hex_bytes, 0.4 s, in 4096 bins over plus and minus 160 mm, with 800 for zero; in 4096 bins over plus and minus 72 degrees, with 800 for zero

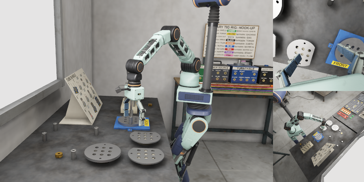R 0 428 1144, 1 100 2, -53 -1 85, 138. Base. Camera 1360, 1 23 97, 100 -4 0

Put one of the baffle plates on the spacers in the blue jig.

7E359D84680A8029D2000800800800
